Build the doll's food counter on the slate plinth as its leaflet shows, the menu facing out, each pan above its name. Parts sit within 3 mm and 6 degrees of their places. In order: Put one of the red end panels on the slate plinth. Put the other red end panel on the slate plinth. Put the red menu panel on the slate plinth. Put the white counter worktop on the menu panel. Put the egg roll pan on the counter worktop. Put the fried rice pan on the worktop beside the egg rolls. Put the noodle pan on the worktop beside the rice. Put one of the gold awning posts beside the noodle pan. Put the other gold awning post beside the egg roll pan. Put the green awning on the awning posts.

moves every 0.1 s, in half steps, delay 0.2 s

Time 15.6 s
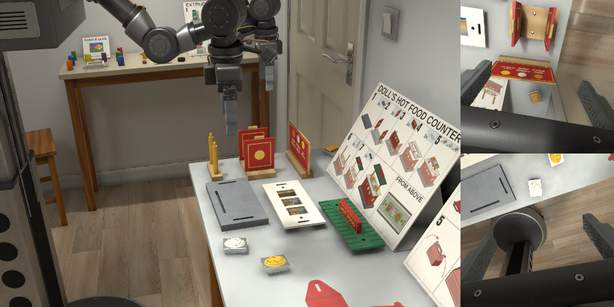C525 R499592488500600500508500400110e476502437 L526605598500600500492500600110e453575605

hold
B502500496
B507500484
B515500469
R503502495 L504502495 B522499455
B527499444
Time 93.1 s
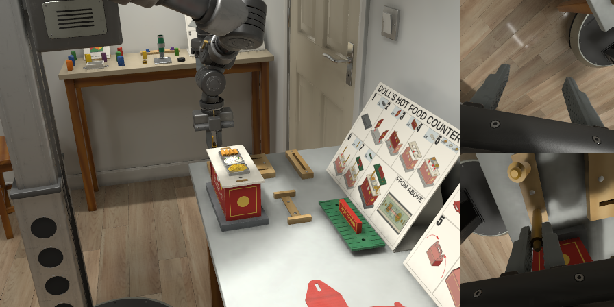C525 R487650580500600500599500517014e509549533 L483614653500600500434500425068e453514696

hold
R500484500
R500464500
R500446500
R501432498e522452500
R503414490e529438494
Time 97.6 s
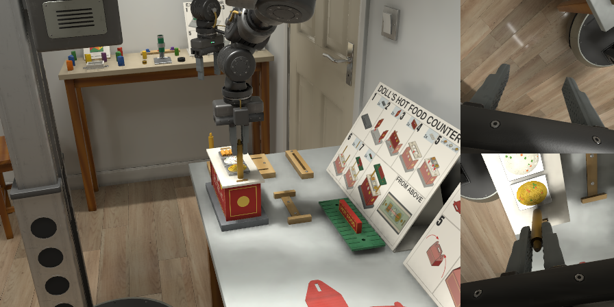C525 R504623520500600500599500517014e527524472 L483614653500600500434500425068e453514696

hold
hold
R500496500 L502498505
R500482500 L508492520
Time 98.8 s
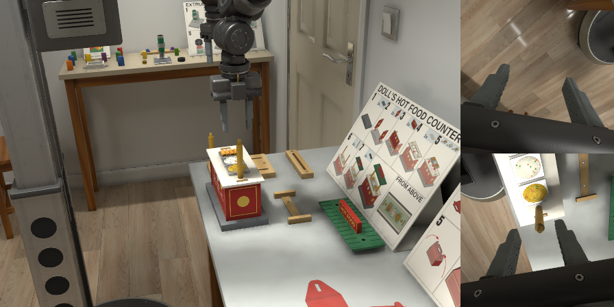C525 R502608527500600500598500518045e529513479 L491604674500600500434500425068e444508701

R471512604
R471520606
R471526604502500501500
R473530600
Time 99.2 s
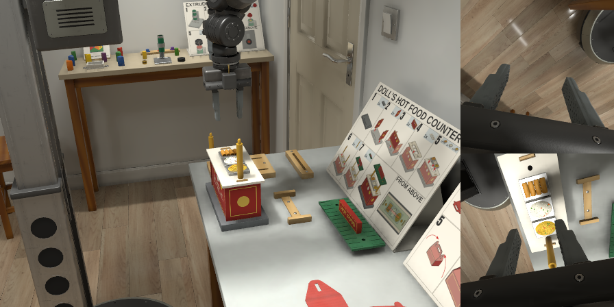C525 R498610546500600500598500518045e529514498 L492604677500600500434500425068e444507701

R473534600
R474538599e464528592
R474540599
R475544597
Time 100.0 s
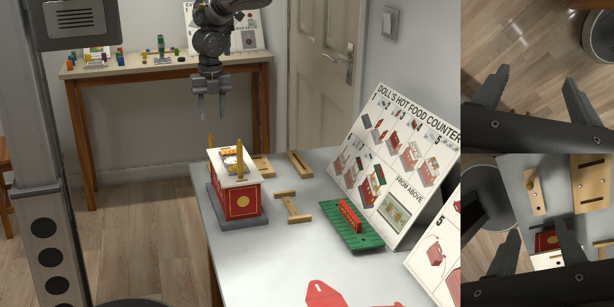C525 R486627588499600500598501517045e513529539 L492604677500600500434500425068e444507701

R494538522e475542510
R499520506 L501500498
hold
hold
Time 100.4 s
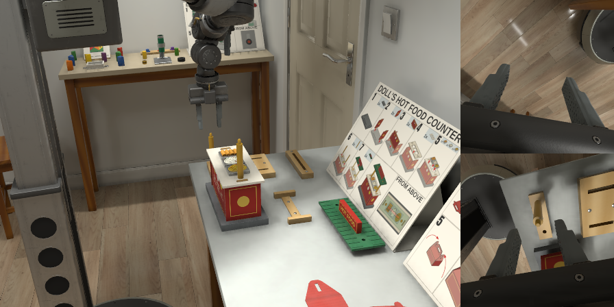C525 R484637597500600500598500518045e504539547 L492604677500600500434500425068e444507701

hold
R500518500
R500536500500498500500e486534497
R501544498e483544494
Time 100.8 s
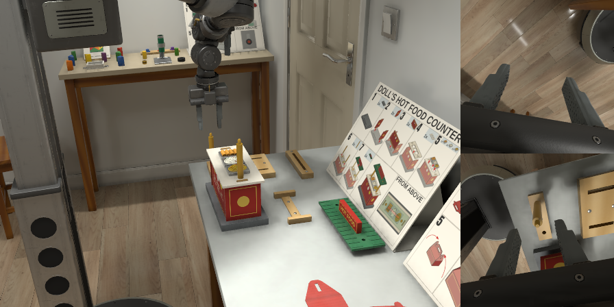C525 R484639597500600500598500518045e503540547 L492604676500600500434500425068e444507701

R502542496e484538497
R501538498e483536498
R500532500e485532495
R498520499e489524495
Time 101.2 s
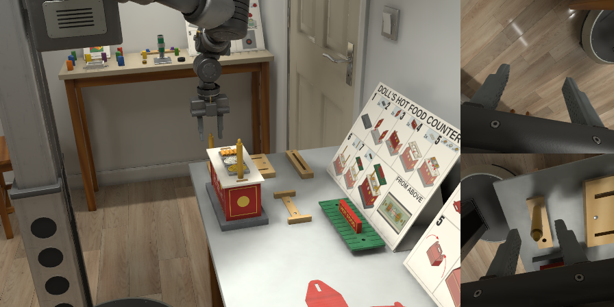C525 R484647597500600500598500518045e500547546 L492604676500600500434500425068e444507701

hold
hold
R500498500500500500460
R500498500500500500460
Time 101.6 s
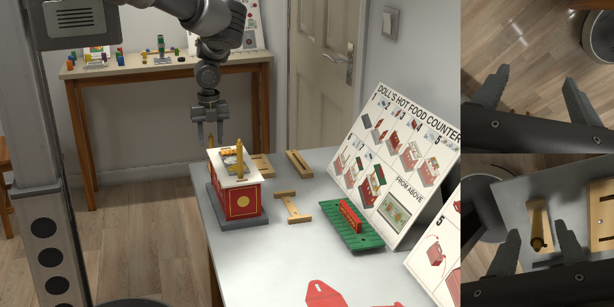C525 R484650597500600500598500518045e498552545 L492604676500600500434500425068e444507701

R500500500500500500460
R500500500500500500462
hold
hold
hold
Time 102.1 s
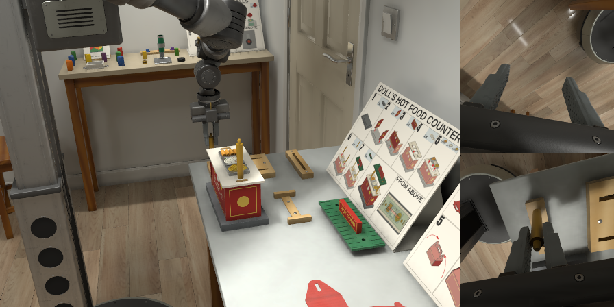C525 R484650597500600500598500518014e498552545 L492604676500600500434500425068e444507701

hold
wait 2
R501484498
R501466498
R502452496
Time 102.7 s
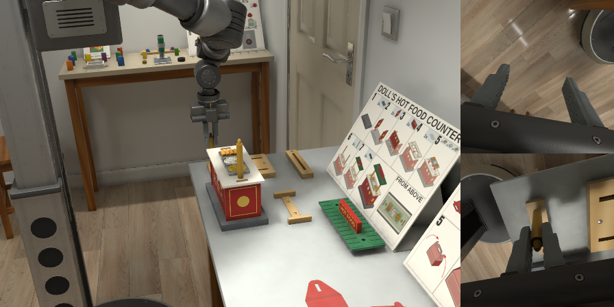C525 R484649597500600500598500518014e498551545 L492604676500600500434500425068e444507701

R502444492
R509432473
R515424452e556440463
R522422433e565414458
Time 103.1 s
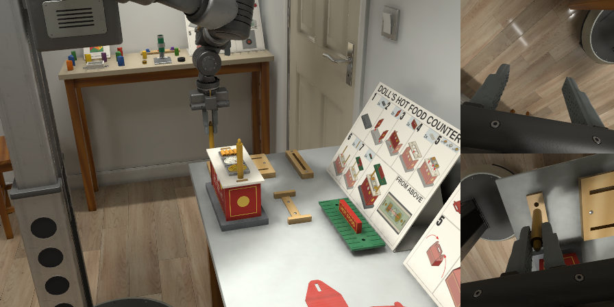C525 R485637595500600500598500518014e505545542 L492604677500600500434500425068e444507701

R526428419e562410450
R527432413e556414440
R526438410e549424432
R526450410
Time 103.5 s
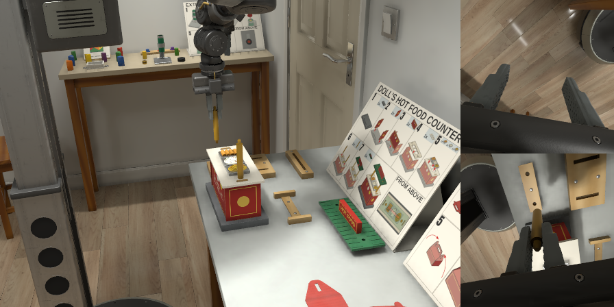C525 R489623581500600501598499518014e515531534 L492604676500600500434500425068e444507701

R525466417
R520488436
R514512458
R505528480
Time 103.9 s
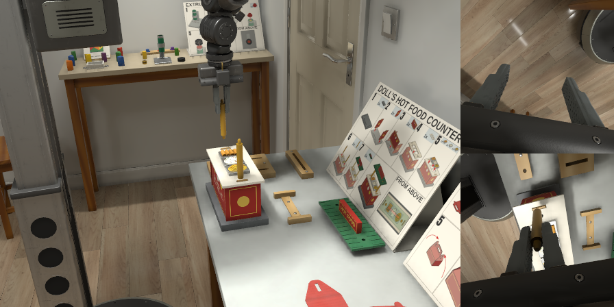C525 R495613563500600501598500518014e524519519 L492604676500600500434500425068e444507701

R501534494
R500524500
hold
hold
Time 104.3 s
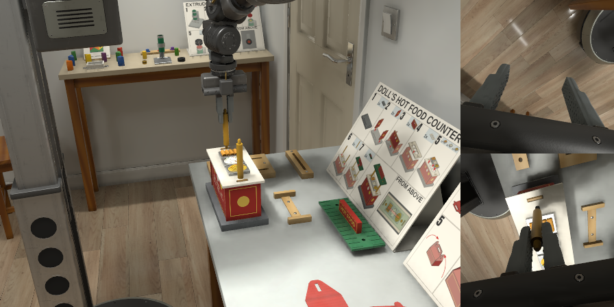C525 R496619559500600500598500518014e526523513 L492604676500600500434500425068e444507701

R498500499
hold
hold
hold
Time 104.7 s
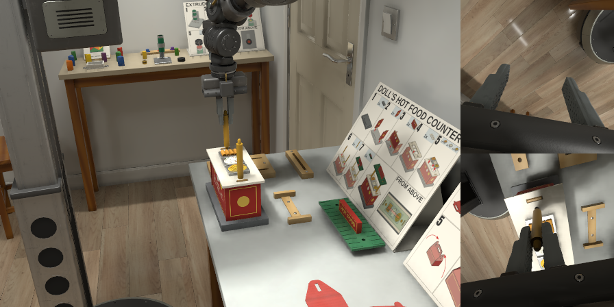C525 R496619559500600500598500518014e525523513 L492604676500600500434500425068e444507701

R499502502
R497506501
R498510499
R500510500
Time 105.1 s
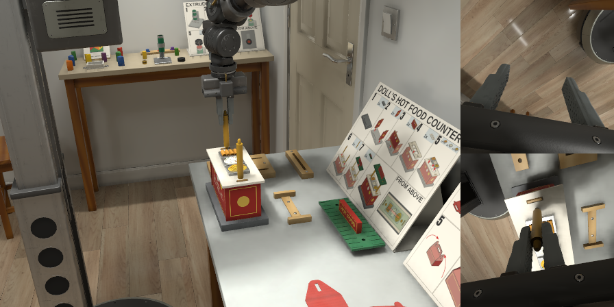C525 R496619560500600500598500518014e525524513 L492604676500600500434500425068e444507701

R502510501
R500512500
R500512500
R500510500
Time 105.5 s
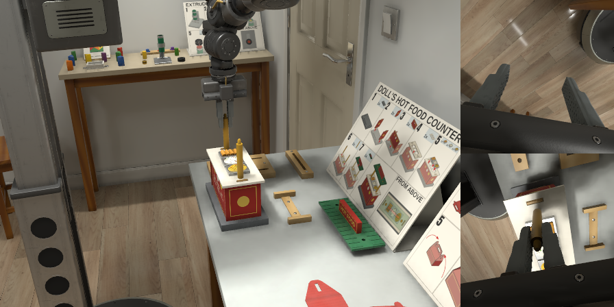C525 R496622559500600500598500518014e525525514 L492604676500600500434500425068e444507701

R498506499
hold
hold
R500500500
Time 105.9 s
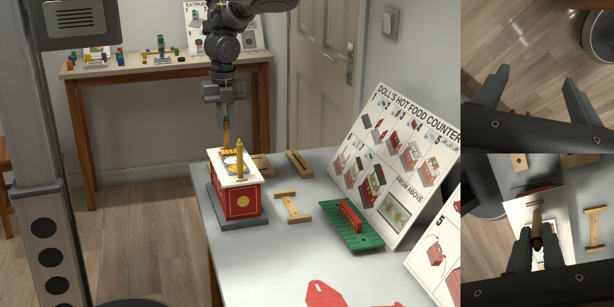C525 R496623560500600500598500518014e525527514 L492604676500600500434500425068e444507701

hold
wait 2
R500500500500500500517
hold
hold
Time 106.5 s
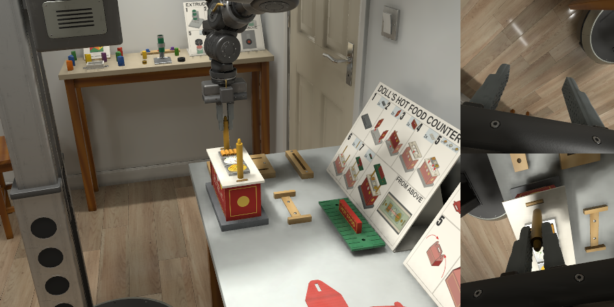C525 R496623560500600500598500518014e525527514 L492604676500600500434500425068e444507701

hold
hold
R499490497
R499476497
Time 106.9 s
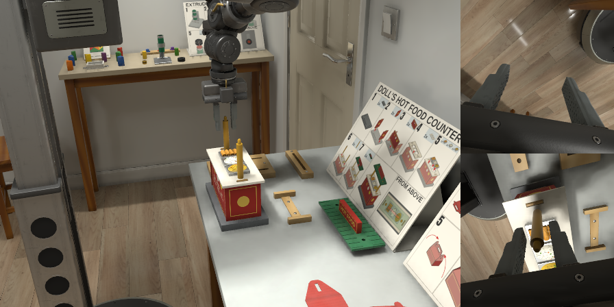C525 R496623560500600500598500518031e525527514 L492604676500600500434500425068e444507701

R500462500
R501452498
R504450487
R511452472e511438478
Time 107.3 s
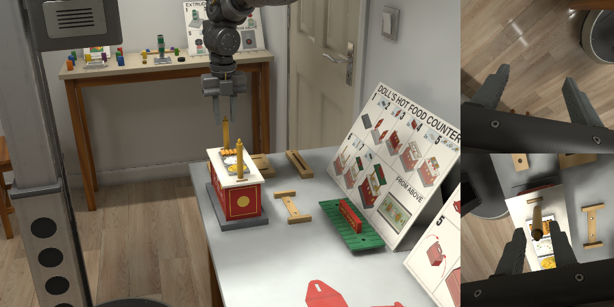C525 R496616559500600500598500518031e526521513 L492604676500600500434500425068e444507701

R523458444e514430458
R532466422
R534476408
R538482403
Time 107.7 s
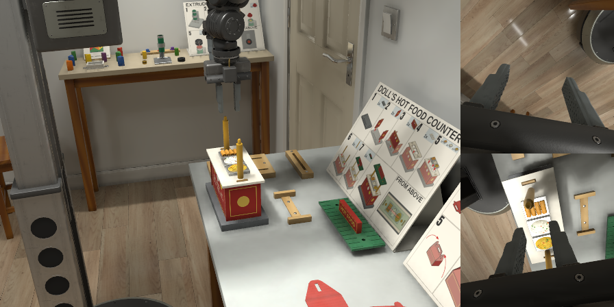C525 R499608551500600500598500518031e528511508 L492604677500600500434500425068e444507701

R539494401
R539498401
R538500405
R534502412
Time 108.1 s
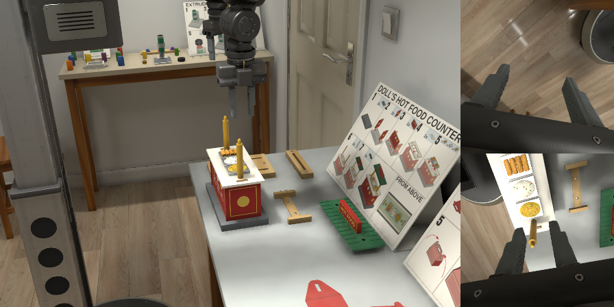C525 R509604527500600500598500518031e529507477 L492604676500600500434500425068e444508701

R528502429
R521502448
R511502472
R504500491
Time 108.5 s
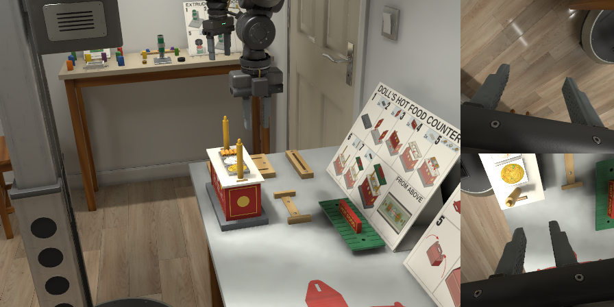C525 R515605513500600500598500518031e526507462 L492604676500600500434500425068e444508701

R500500500
hold
hold
R500506500 L499504497
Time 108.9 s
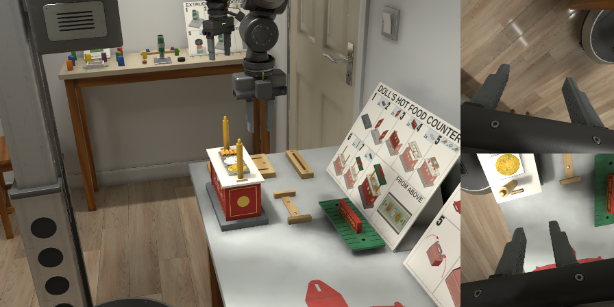C525 R516605510500600500598500518031e524507457 L492604677500600500434500425068e444508701

R500518500e501518503 L500518500e500518500
R500532500e501532503 L500534500e500532500
R500546500e502544501 L500546500e500542500
R500542500e500542500 L500542500e500538500
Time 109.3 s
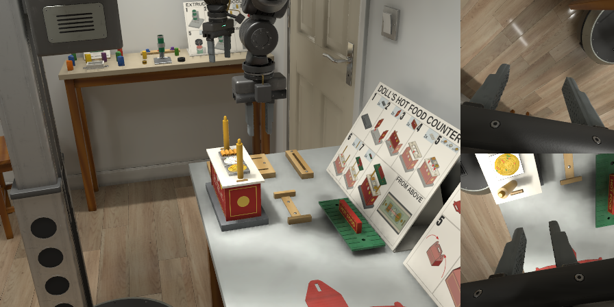C525 R516608510500600500598500518031e524509458 L492607676500600500434500425068e444509701

R500542500e500542500 L500542500e500540500
R500542500e500544500 L500542500e500544500
R498542499e500544500 L500542500e500544500
R500542500e500542500 L500540500e500542500
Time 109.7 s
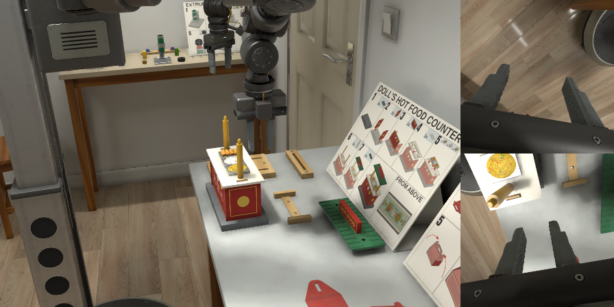C525 R516618510500600500598500518031e524518458 L492617676500600500434500425068e444518701

R500538500e500538500 L500538500e499538502
R500536500e500538500 L500538500e500538500
R500532500e500534500 L498532499e497534501
R500520500e500524500 L498520499e495528502
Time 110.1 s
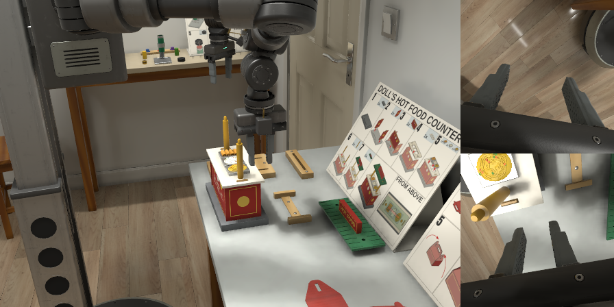C525 R516626510500600500598500518031e524527458 L492625676500600500434500425068e444527701

Le496512503
hold
hold
hold
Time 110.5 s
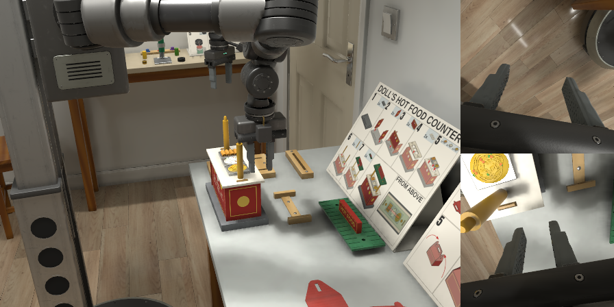C525 R516630510500600500598500518031e524532457 L492629676500600500434500425068e444533701

R500502500
R510504498500500500514
R528508498
R551514496
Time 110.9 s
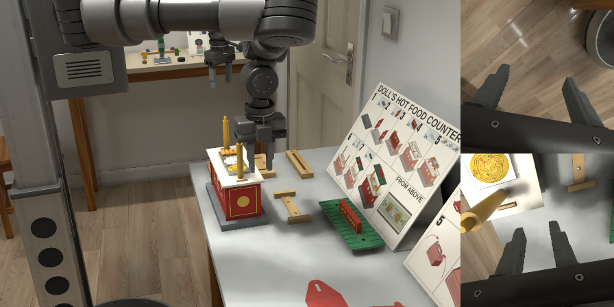C525 R516630510500600500598500519031e524532458 L492629676500600500434500425068e444533701

R574520494
R586524493
R590526493
R592528494e509514522
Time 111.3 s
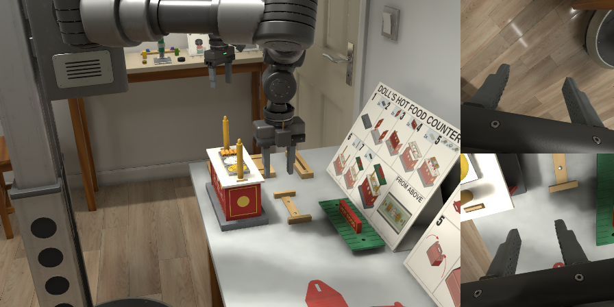C525 R529634509499600500598501518045e524534457 L492629676500600500434500425068e444533701

R592532494e509512531
R592534494499502497500
R590538493
R583542494
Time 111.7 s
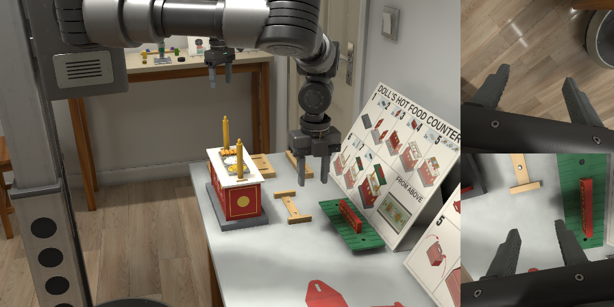C525 R551641508499600500598501518045e526538464 L492629676500600500434500425068e444533701

R574546494
R558544495
R533538496
R515526501
